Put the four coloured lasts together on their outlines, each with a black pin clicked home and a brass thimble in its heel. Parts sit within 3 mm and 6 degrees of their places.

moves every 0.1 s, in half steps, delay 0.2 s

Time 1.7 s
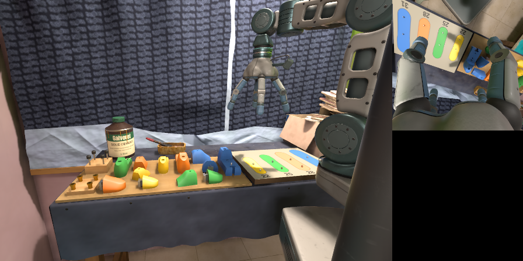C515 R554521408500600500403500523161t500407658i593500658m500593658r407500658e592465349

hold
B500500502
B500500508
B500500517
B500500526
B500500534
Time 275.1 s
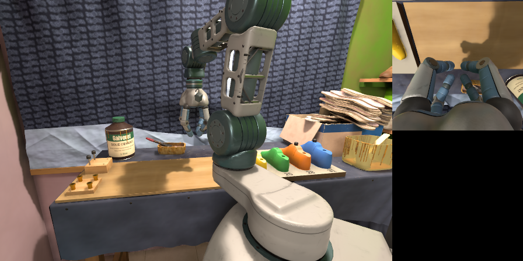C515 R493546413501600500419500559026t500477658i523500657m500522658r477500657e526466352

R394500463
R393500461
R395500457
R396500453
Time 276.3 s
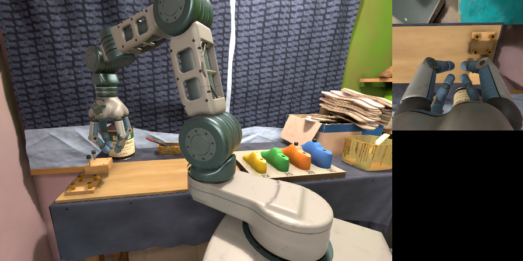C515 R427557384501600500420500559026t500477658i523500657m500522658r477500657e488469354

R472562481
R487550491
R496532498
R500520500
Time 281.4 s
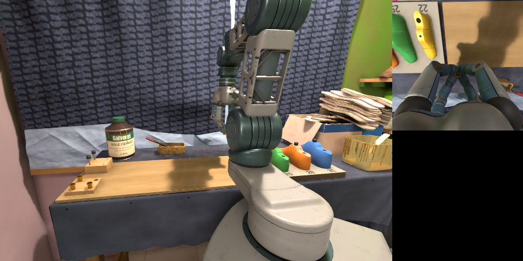C515 R534544421500600500420500559005t500488657i513500657m500513657r488500656e540467350

R613500500
R612498498
R612498494
R612500490
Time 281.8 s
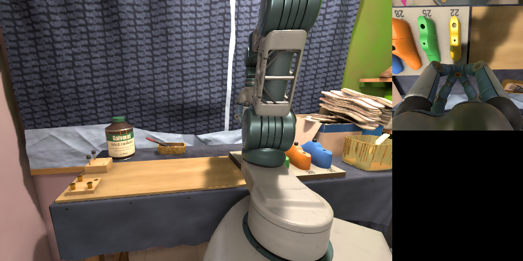C515 R558544421500600500420500559005t500488657i513500657m500513657r488500656e546466351

R611500488
R611500484
R611500482
R611502480
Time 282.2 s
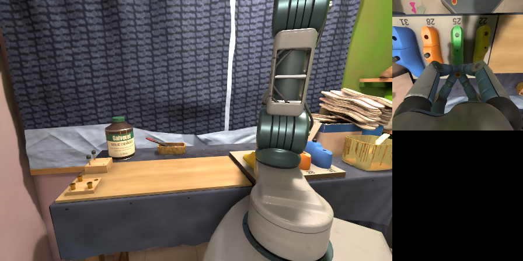C515 R582544418499600499420500559005t500488657i513500657m500513657r488500656e553466354

R610506476500502498500
R606518475
R600530473
R586538477m501483490
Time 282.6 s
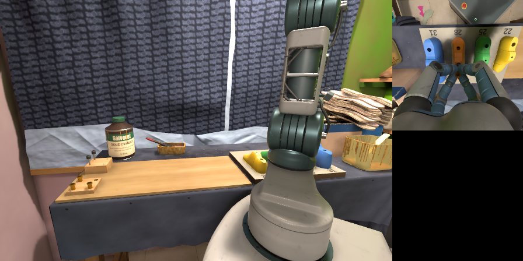C515 R607547413500600499420500560005t500488657i513500657m500513657r488500656e563465357

R568540481m501483490
R545532485m501483490
R527520491i483500490m501483490
R512508497m501483490
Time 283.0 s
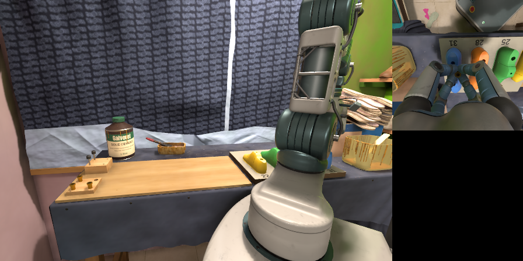C515 R620554409500600499420500560005t500488657i513500657m500513657r488500656e572465361

R504502500m501483490
Rm501483490
Rm502483490
Rm502483490
Rm502483490
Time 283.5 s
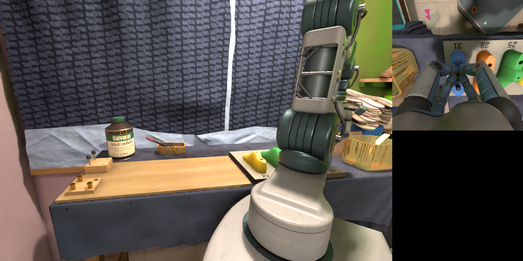C515 R621555409500600499420501560005t500488657i513500656m500513657r488500656e573466361

R498502500m502483490
R498506500m502483490
R500510500m502483490
R500512498500500502500m502483490
R500512498m502483490
R500510500m502483490
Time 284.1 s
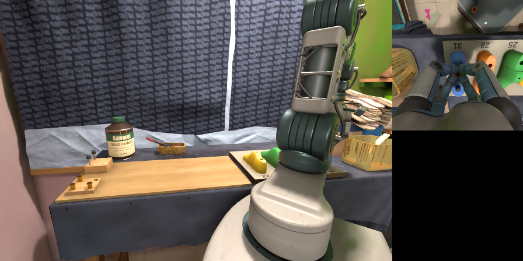C515 R621556409500600499420501560005t500488657i513500656m500513657r488500656e574466361

R500510500m502483491
Rm502483491
R500500500m502483491
Rm502483490
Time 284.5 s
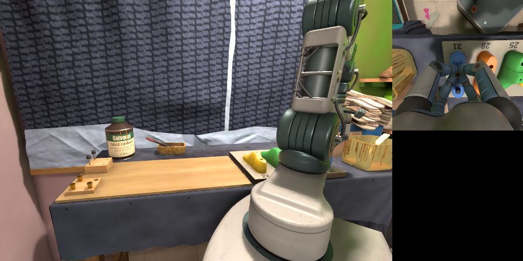C515 R621557409500600500420500560005t500488657i513500656m500512657r488500656e574466362

Rm502483490
Rm502483490
Rm502483490
Rm502483490
Rt500508496i486500492m502486492r512500493
Rt500503499i495500498m501495498r505500498
Rt500499500i501500500m500501500r499500500
Rt500497500i503500500m500503500r497500500
R500500500t500495500i505500500m500505500r495500500
Rt500493500i507500500m500506500r493500500
Ri505500500
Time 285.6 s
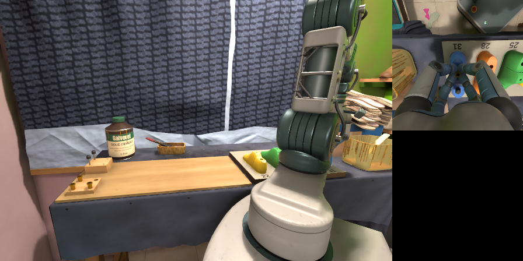C515 R621557409500600500420500560012t500485657i516500657m500516657r485500657e574466362

hold
hold
R500496500
R500490500
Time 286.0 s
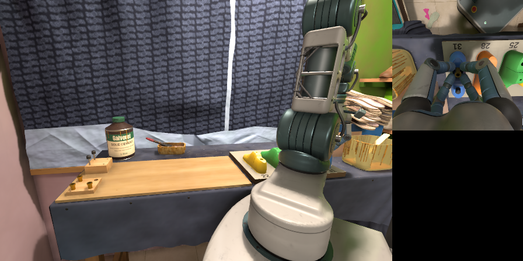C515 R621557409500600500420500560022t500480657i520500657m500520657r479500657e574466362

R500488500
R498488500
R498488500
R500488500
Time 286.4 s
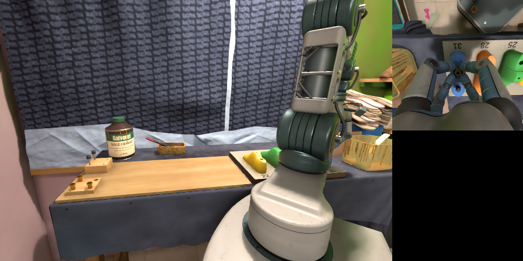C515 R621555409500600500420500560022t500480657i520500657m500520657r479500657e573466361

R502488500502500498500
R500488500t500504500i497500500m500495500r503500500
R498488498
R500490500t500504500i496500500m500495500r504500500
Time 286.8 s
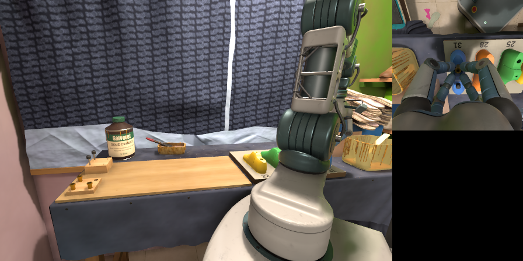C515 R621553409501600500420500560021t500480657i520500657m500520657r480500657e572465360

R502492500t500504500i496500500m500495500r504500500
R500496500t500504501i496500501m500495500r504500501
Rt500504500i496500500m500495500r504500500
R500502500t500505500i496500500m500495500r504500500
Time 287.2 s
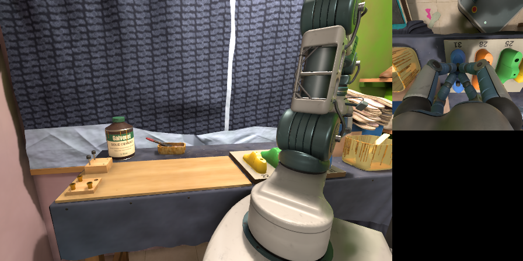C515 R621551409501600500420500560008t500486658i515500657m500513658r485500657e572465360

R500506500t500506500i495500500m500495500r505500500
R500510500i495500500m500494500r505500500
R500512500t500505500i494500500r505500500
R500512500t500505499i493500499r507500499
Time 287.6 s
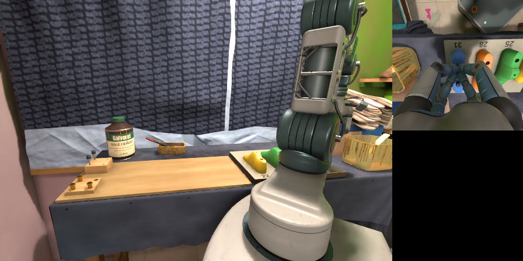C515 R621552409500600500420500560002t500490659i513500658m500510659r487500658e572465360

R500514498t500506497i493500497m500493496r507500497
R500518498t500509495i489500493m500488493r511500493
R500518500r511500493
R500518500t500510495i487500493m500486493r513500493
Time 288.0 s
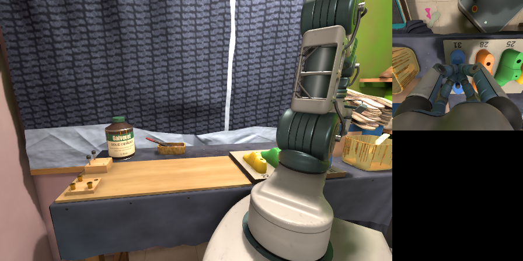C515 R621554409501600501420500560000t500491659i512500659m500509659r488500659e572465360

R500520500t500510495i486500493m500486493r514500493
R500520498t500511495i485500493m500485493r515500493
R500518500t500512494i484500492m500484491r516500492
R500518500i483500491m500483491r517500491
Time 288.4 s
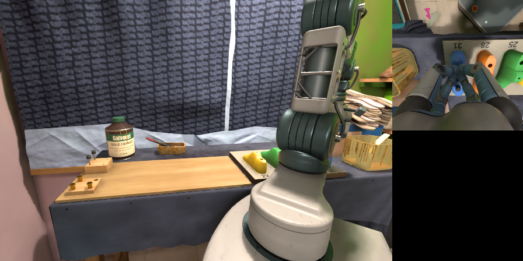C515 R621556409501600501420500560000t500492659i512500659m500508659r488500659e573465361

R500518500t500513493i481500490m500482490r518500490
R500516500t500514492i480500489m500481489r520500489
Rt500515492i479500488m500480488r521500488
Rt500515491i478500487m500479487r522500487
hold
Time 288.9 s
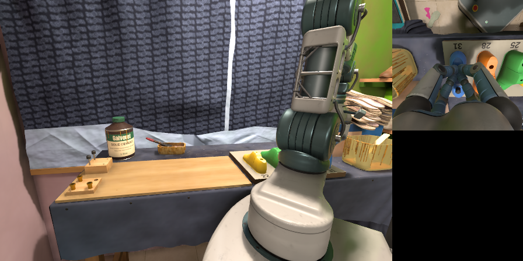C515 R621557409501600501420500560000t500492659i511500659m500508658r489500659e573465361

Rm500478487
R498512500t500514492i480500488m500479488r520500488
R498502500t500506495i489500492m500490492r511500492
R490486503t500493498i503500497m500505497r497500497
R471462509t500486499i511500499m500514499r489500499
R449444515m500513500
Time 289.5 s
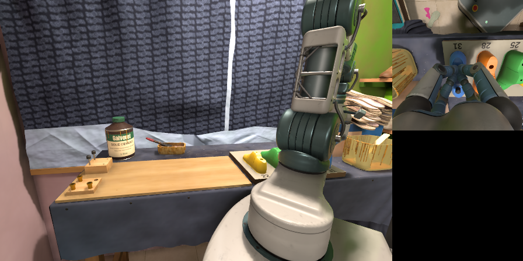C515 R621556409500600500420500560000t500490657i512500658m500509657r488500657e573466361

R426450524
R406468528
R394484529
R390494528
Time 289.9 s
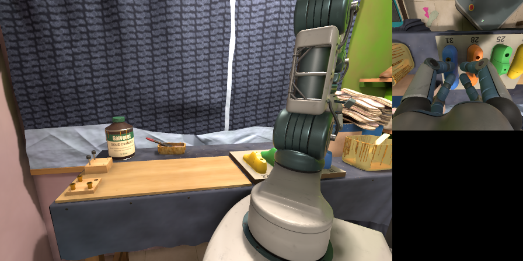C515 R609547413501600501420500560024t500478657i522500657m500521657r478500657e563465357

R388498524
R385500520
R385500518498498502500
R387500514
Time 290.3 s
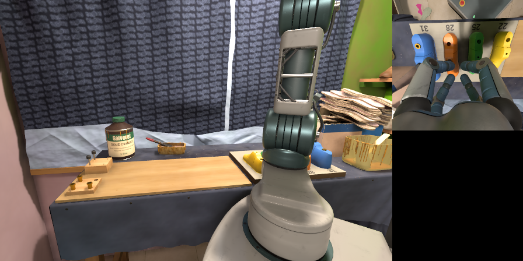C515 R586546418501600500420501560026t500478657i522500657m500522657r478500657e553466354

R387500512
R384500508
R384500504
R385500500
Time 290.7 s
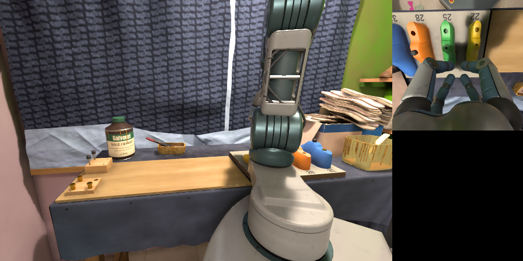C515 R562546421501600500420501560026t500478657i522500657m500522657r478500657e545466352

R387500496
R387500492
R386500488
R386500484
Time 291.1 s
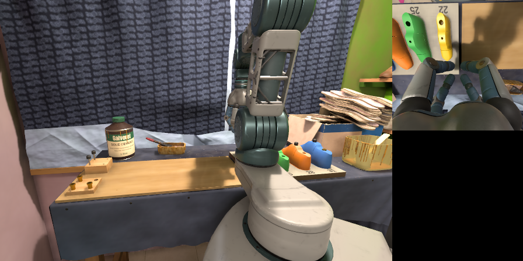C515 R534546420501600500420501560026t500478657i522500657m500522657r478500657e539467350

R387500482
R389500477
R391500473
R390500469
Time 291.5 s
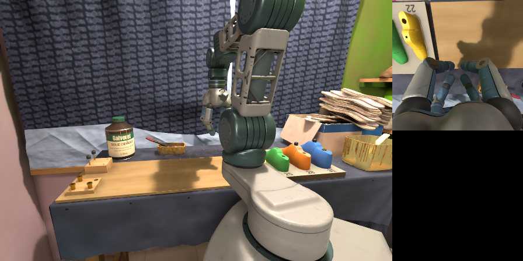C515 R513546417501600500420501560026t500478657i522500657m500522657r478500657e533466350

R390500465
R391500461
R393500459500498502500
R395500455
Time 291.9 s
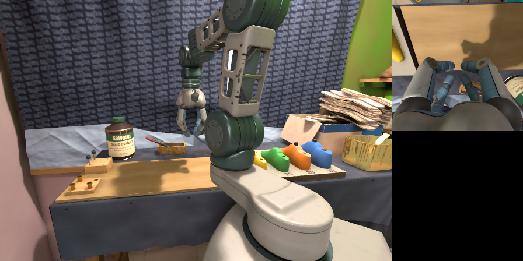C515 R490546410501600500420501560026t500478657i522500657m500522657r478500657e525466350

R396500453
R398500448
R400500444
R401502442
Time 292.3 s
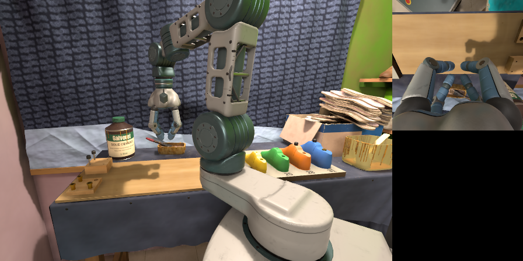C515 R465546399501600500419501559026t500478657i522500657m500522657r478500657e516465350

R403506440
R407514437
R411526435
R415540437
